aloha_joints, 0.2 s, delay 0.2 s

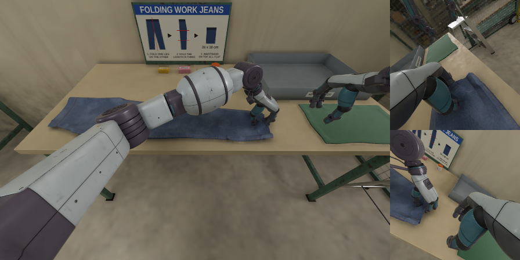R joints 66 88 -30 125 67 -64 41, 624 -440 972, 1 0 -100, 100 -1 1, 56, tips 21 20 153, 30 96 155, 6 97 155. L joints 99 4 -72 76 78 -66 -25, 712 -293 821, 0 3 -100, 0 100 3, 22, tips 22 -40 152, 30 -81 154, 6 -84 154. Torso joints 365. Base. Head 0 49. Camera 234 0 1312, 66 0 -75, 0 -100 0
[1.734, 0.061, -1.263, 1.326, 1.363, -1.160, -0.439, 0.19, 0.022, -0.040, 0.152, 0.030, -0.081, 0.154, 0.006, -0.084, 0.154, 1.152, 1.544, -0.522, 2.182, 1.177, -1.120, 0.716, 0.47, 0.021, 0.020, 0.153, 0.030, 0.096, 0.155, 0.006, 0.097, 0.155, 0.365, 0.000, 0.000, 0.000, 0.001, 0.849]

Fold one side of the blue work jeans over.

[1.724, 0.072, -1.261, 1.331, 1.365, -1.154, -0.448, 0.00, 0.024, -0.067, 0.142, 0.029, -0.061, 0.147, 0.006, -0.074, 0.150, 1.153, 1.541, -0.522, 2.180, 1.176, -1.124, 0.714, 0.47, 0.021, 0.020, 0.153, 0.030, 0.097, 0.155, 0.006, 0.097, 0.155, 0.365, 0.000, 0.000, 0.000, 0.000, 0.849]
